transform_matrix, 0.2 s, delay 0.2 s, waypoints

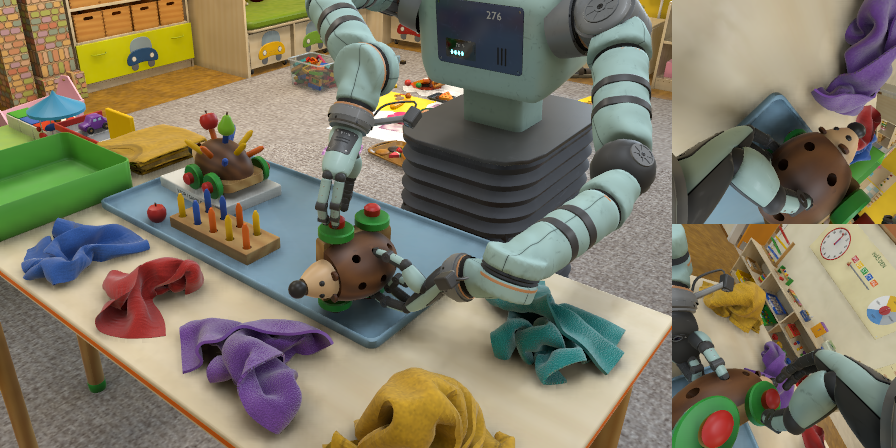R 648 103 176, 4 -7 -100, 95 31 2, 35, tips 12 16 104, 20 63 105, 5 63 105. L 626 156 87, 10 -98 19, -2 19 98, 34, tips 14 -7 104, 14 -69 105, 6 -38 53. Base. Camera 1278 658 609, -66 -58 -47, -66 75 -1
right matrix: -0.305 0.951 0.042 0.648 0.949 0.308 -0.075 0.103 -0.084 0.017 -0.996 0.176; gripper: 0.035; thumb: 0.012 0.016 0.104; index: 0.020 0.063 0.105; middle: 0.005 0.063 0.105
left matrix: 0.994 -0.018 0.105 0.626 0.106 0.194 -0.975 0.156 -0.003 0.981 0.195 0.087; gripper: 0.034; thumb: 0.014 -0.007 0.104; index: 0.014 -0.069 0.105; middle: 0.006 -0.038 0.053
base: 0.000 0.000 0.000

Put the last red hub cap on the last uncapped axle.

right matrix: -0.305 0.951 0.044 0.648 0.949 0.308 -0.062 0.103 -0.073 0.023 -0.997 0.193; gripper: 0.034; thumb: 0.013 0.016 0.104
left matrix: 0.994 -0.018 0.105 0.626 0.107 0.193 -0.975 0.156 -0.003 0.981 0.194 0.088; gripper: 0.018; thumb: 0.013 -0.036 0.098; index: 0.016 -0.045 0.102
